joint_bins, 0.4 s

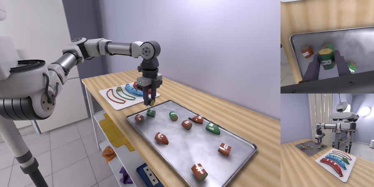R joints -58 106 82 119 73 89 19, 650 -31 84, 0 0 -100, 99 14 0, 33. Torso joints 568. Base. Camera 326 -458 379, 49 76 -43, 84 -55 -2

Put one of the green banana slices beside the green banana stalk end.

85 118 123 126 134 138 193 75 128 128 128 128
